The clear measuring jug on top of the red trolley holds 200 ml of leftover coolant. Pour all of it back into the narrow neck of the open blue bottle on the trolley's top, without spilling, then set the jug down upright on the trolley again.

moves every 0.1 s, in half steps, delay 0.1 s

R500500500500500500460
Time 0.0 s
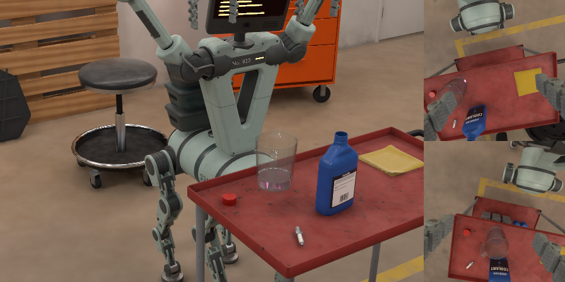C525 R501640737500600500584500554116e434619771 L577640759500600500584500555116e601611833

R502510492505508497460e495508485
R507528479512518491460e488520462
R510546465522528487500e482530453
R512560456528536484460
R514566450531540481460
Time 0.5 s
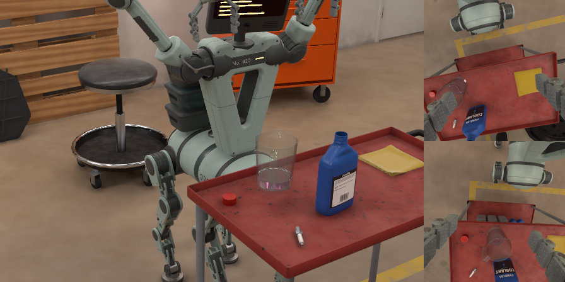C525 R502648731508599511591488539101e431623764 L577640759500600500584500555116e601612833

R512568447529540480460
R511570445529540480460
R511570443529542480461
R512570441531542481500e475546467
R512570441531540483500
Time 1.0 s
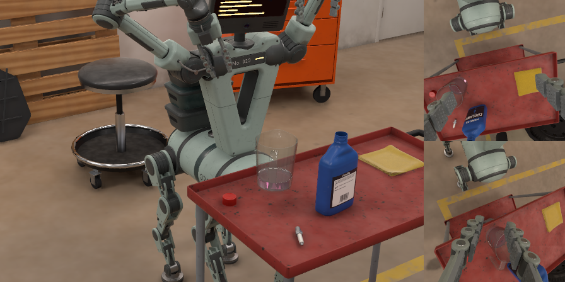C525 R506667716535588531593465494029e424635753 L577640759500600500584500554116e601612833

R512570441529540482500
R512570441529542480500
R511570443529542480500
R513568444529542482500
R513564445529542482500
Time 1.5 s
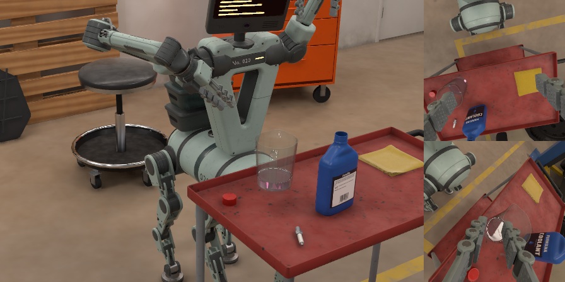C525 R509687700563569536575458448026e417651745 L577640759500600500584500554116e601611834

R512562447529540482500e478558491
R514562450529542480500e479558493
R515558452529542480500
R514554456529542482500
R516550459529542482500
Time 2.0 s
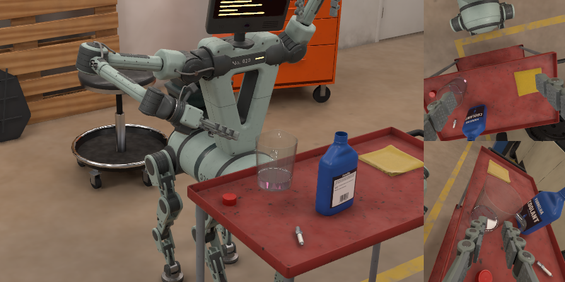C525 R512702687584548525544467416026e412668741 L577640759500600500584500554116e601611833

R517546463529542482500
R517542469529540482500
R518536473529540482500
R517530479527540482500
R513522487524534485500
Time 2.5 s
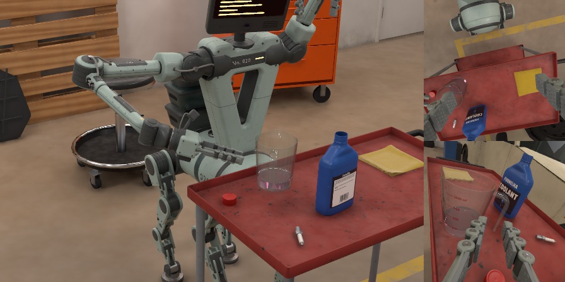C525 R518716677596526497499492400026e407679743 L577640759500600500584500554116e601611833

R510516492519524490500
R505510497510514494500
hold
R500498500
hold
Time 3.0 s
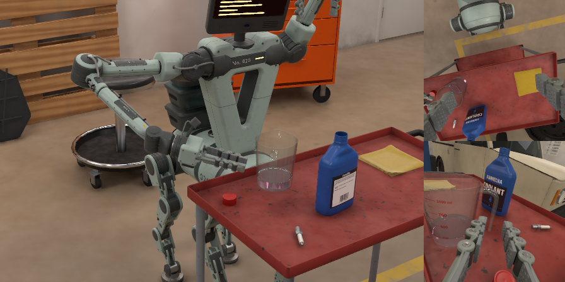C525 R519719676597520484483504402026e406678745 L577640759500600500584500554116e601611833

hold
R513502499
R531506497
R548510497
R555512494
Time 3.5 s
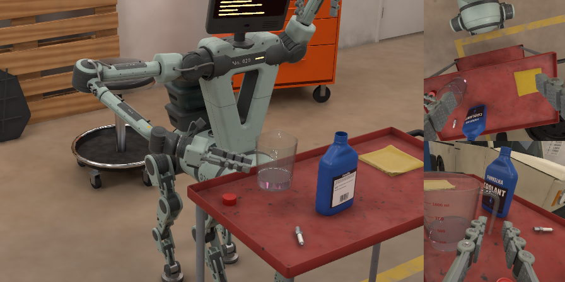C525 R524720675597521485483504401026e407682743 L577640759500600500584500554116e601611833

R554512490
R552510489500502500500
R547506490
R534504496
R521504499
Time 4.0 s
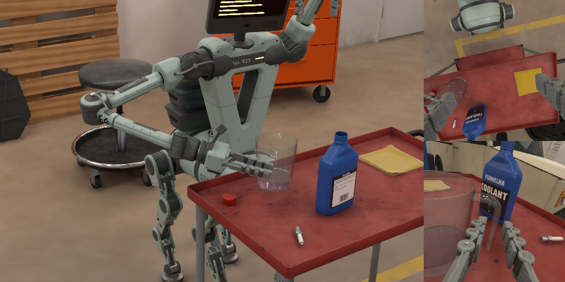C525 R538722673597521484483504402026e412706737 L577640759500600500584500554116e601611833

hold
hold
R500500500
hold
R500500500500500500474
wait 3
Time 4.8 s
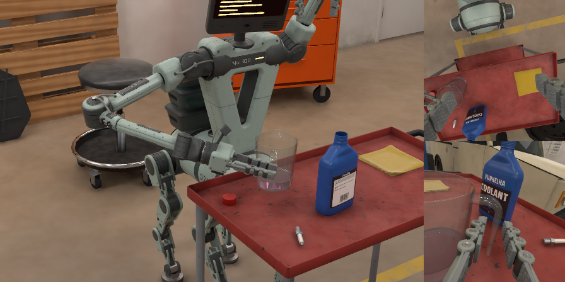C525 R540723673597521484483504402026e414708736 L577640759500600500584500554116e601611833

hold
hold
hold
hold
hold
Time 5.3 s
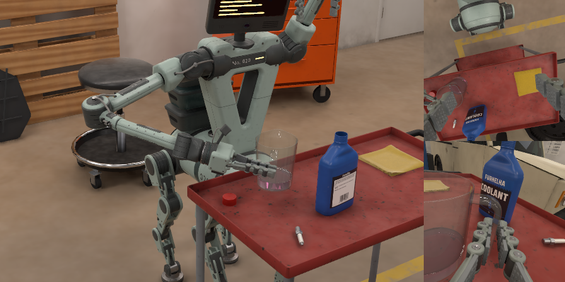C525 R540723673597521484483504402009e414708736 L577640759500600500584500554116e601611833

hold
R497488497
R494474492
R491452484500500500500
R492438473498502500500
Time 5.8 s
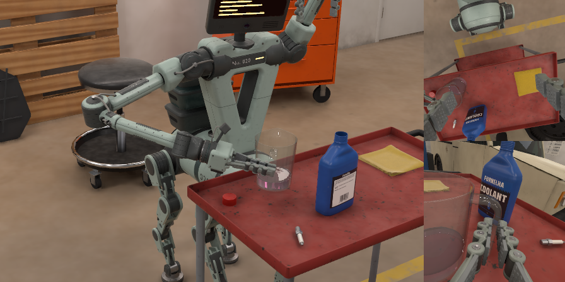C525 R539721672596521484483503401009e414707736 L577640759500600500584500554116e601611833

R493428459494504499500
R496422448488504499500
R498420438483506502500
R501420434479506501500
R505422435477508503500
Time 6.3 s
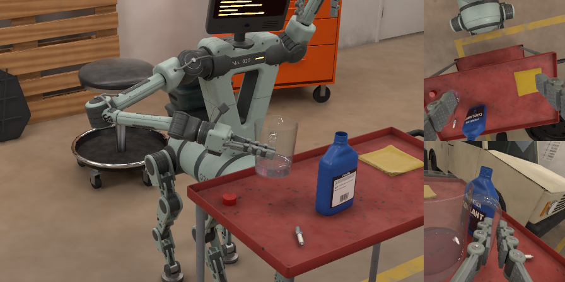C525 R537701660595522479481492402009e419706730 L577640759500600500584500554116e601611833

R507424434474508504500
R511424435472508504500
R515426436470508503500
R520430439468510505500
R525432444468510507500
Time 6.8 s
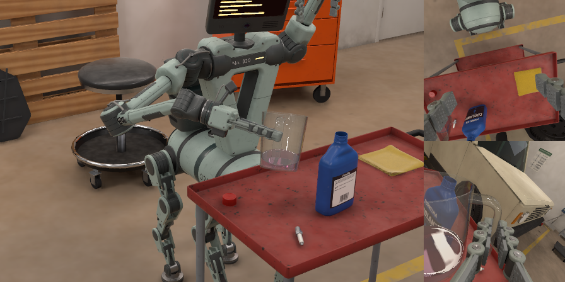C525 R540681642593520468476466409009e433706719 L577640759500600500584500554116e601611833

R530436451470508507500
R532440458470508507500
R539444464468508507500
R548450470469508509500
R560458481471508510500
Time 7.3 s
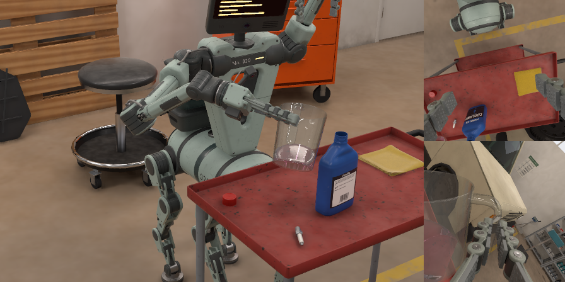C525 R548664628588517456475437427009e449700711 L577640759500600500584500554116e601611833

R565466493473506508500
R563480504481504504500
R553490512489502502500
R540500513496500501500
R526500512498498500500
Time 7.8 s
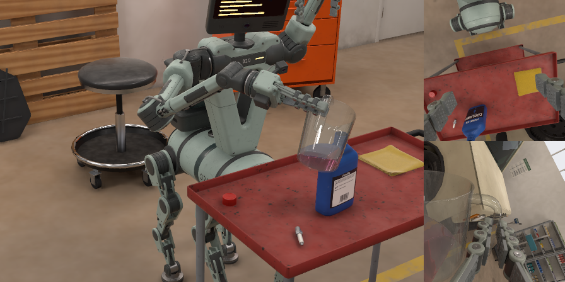C525 R565657626584513448477422443009e461696707 L577640759500600500584500554116e601611833

R512500509
hold
hold
R500498500
R500498500500500500500
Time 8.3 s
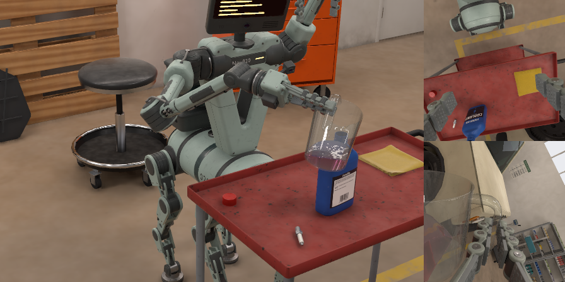C525 R568657628585513449477421443009e463696706 L577640759500600500584500554116e601611833

hold
hold
hold
hold
hold
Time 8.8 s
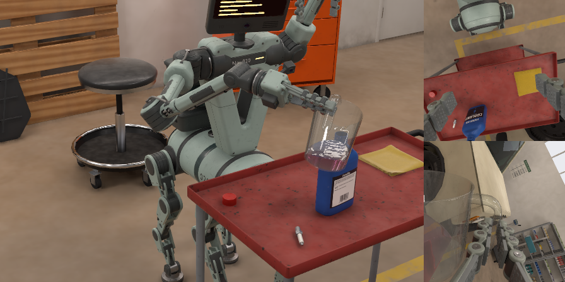C525 R568657628585513449478421443009e463696706 L577640759500600500584500554116e601611833

hold
hold
hold
hold
hold
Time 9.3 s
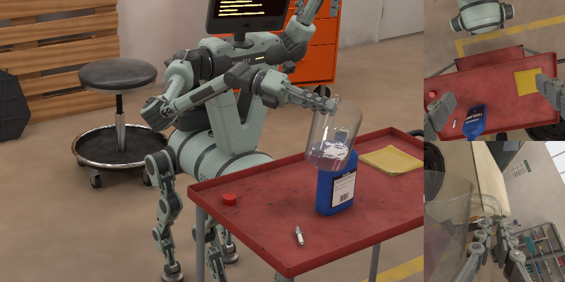C525 R568657628585513449478421443009e463696706 L577640759500600500584500554116e601611833

R504500509494500501500
R508500518489500504500
R510500521489500504500
R508498520489498504500
R506498518491498504500
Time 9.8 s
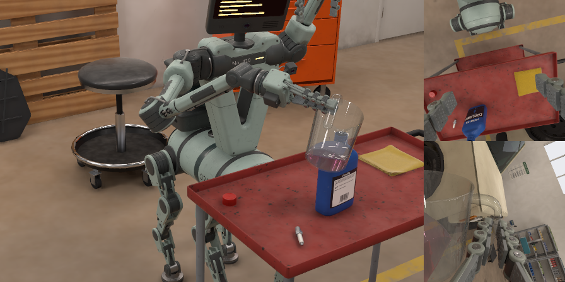C525 R570657631584511447479417449009e462697707 L577640759500600500584500554116e601611833

R503496513493500503500
R504494509493500503500
R503494507493500503500
R503494507496500501500
R501494506496500499500
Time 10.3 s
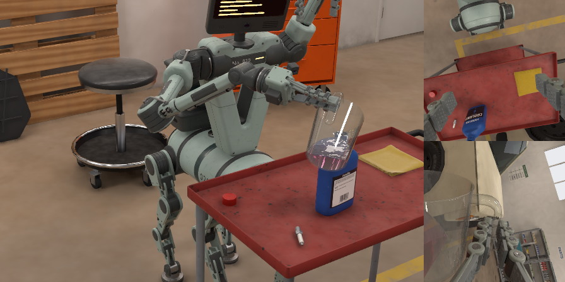C525 R571657634584510447482412455009e461697707 L577640759500600500584500554116e601611833

R501494504496500501500
R501496504496500501500
R501494504496500501500
R501494504
R501494504496500501500
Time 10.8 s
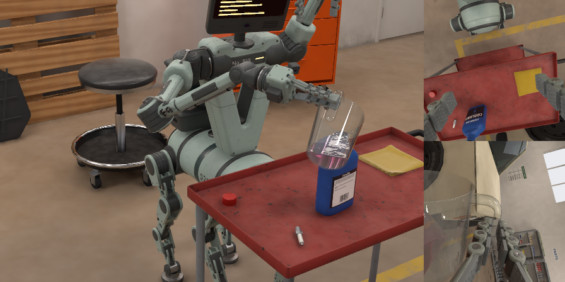C525 R571656635584509447483410459009e460697707 L577640759500600500584500554116e601611833

R501494504496500501500
R501494504496500501500
R501494504496500501500
R501494504496500501500
R501494504496500501500
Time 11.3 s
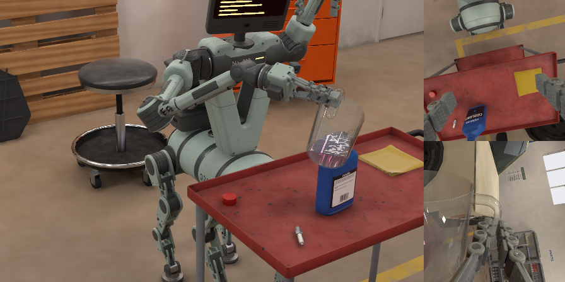C525 R572655636584508446485409462009e460696707 L577640759500600500584500554116e601611833

R501494504496500501500
R501494504496500501500
R501494506496500501500
R501494506496500501500
R501494506496500501500
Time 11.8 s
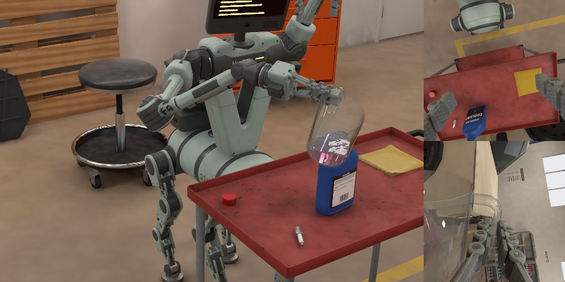C525 R572654637584508446486407466009e460696707 L577640759500600500584500554116e601611833

R503494505496500501500
R503494505496500501500
R503494507496498501500
R501494506496498501500
R501494504496500501500
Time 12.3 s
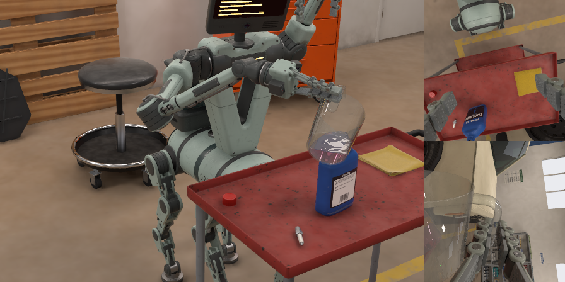C525 R573653638584507446488405470009e460696707 L577640759500600500584500554116e601611833

R501496506496500501500
R503496507496500501500
R503494507495500503500
R503494507495500503500
R503494507494500501500
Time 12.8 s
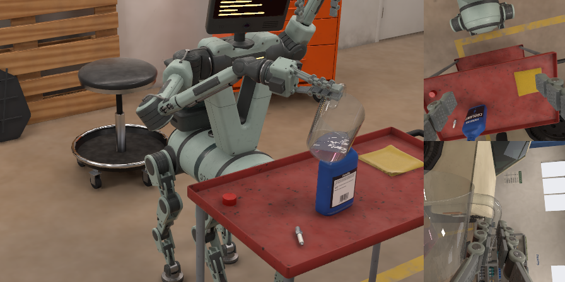C525 R573652640584506446490404474009e460695707 L577640759500600500584500554116e601611833

R503496507494500501500
R503496507496500501500
R502494509495500503500
R502492509493500503500
R502494509494500501500
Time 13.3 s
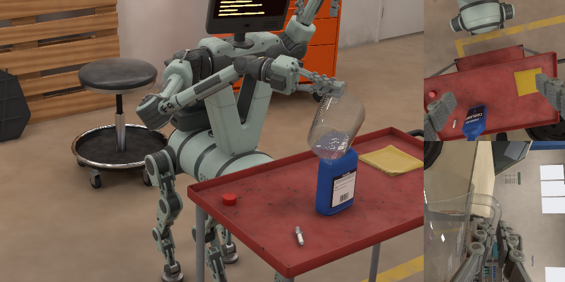C525 R574651642583505445492403478009e460695707 L577640759500600500584500554116e601611833

R504496509494500501500
R504494507493500503500
R504494509495500503500
R502494509495500503500
R502494509493500503500
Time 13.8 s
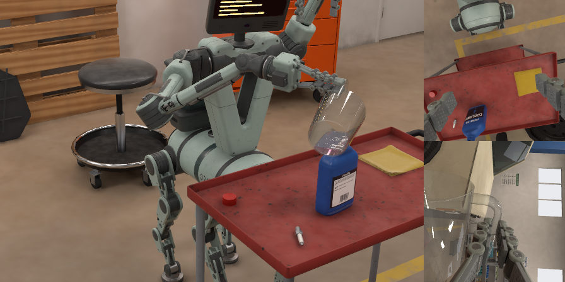C525 R575649644583504445494401484009e460695707 L577640759500600500584500554116e601611833

R504494509493500503500
R504494511493500503500
R504496511493500503500
R502496509493500503500
R504496509493498503500
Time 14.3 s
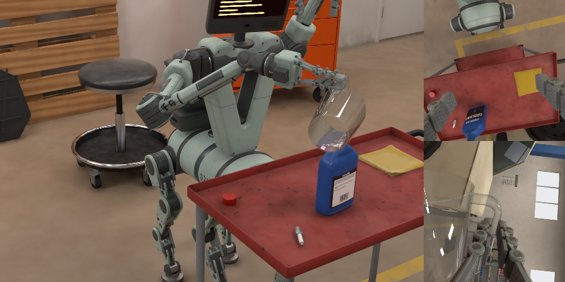C525 R576648646583502444496401490009e460694707 L577640759500600500584500554116e601611833

R504494511491498502500
R504494511491500502500
R505494513491500502500
R507494516491500504500
R508494520488500506500
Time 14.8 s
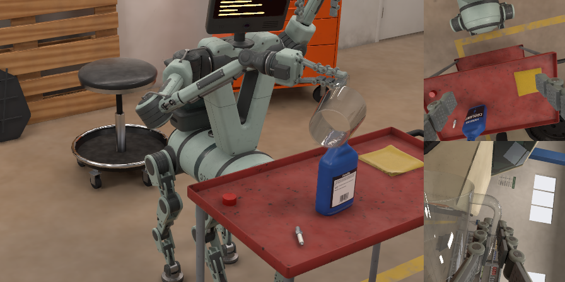C525 R577647649583500445499400498008e459694707 L577640759500600500584500554116e601611833

R509494523487500505500
R511494525485500505500
R511496525487500505500e500494500
R508496520489500504500e494492501
R505496513493498503500e500496500
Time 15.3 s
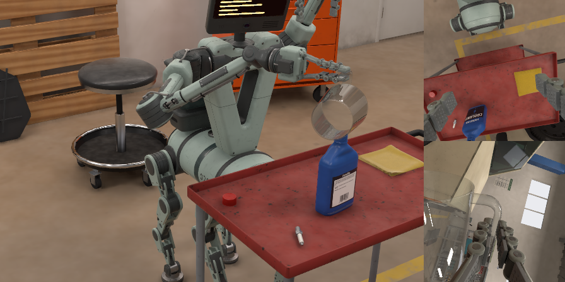C525 R580646655583498444504401510008e460694707 L577640759500600500584500554116e601611834

R503500507e500502500
R501498502498500501500
hold
hold
hold
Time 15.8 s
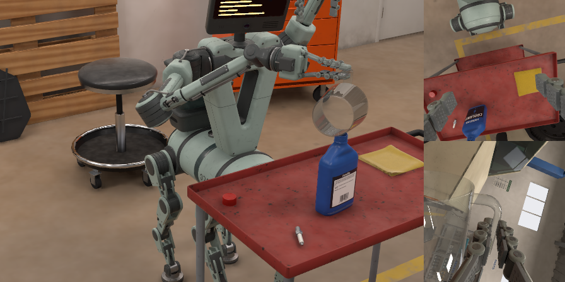C525 R580645657583497445506401513008e460693707 L577640759500600500584500554116e601612833

hold
R493498486509500496500
R487498468520500492500
R474500451532500487500
R466504443541500483500
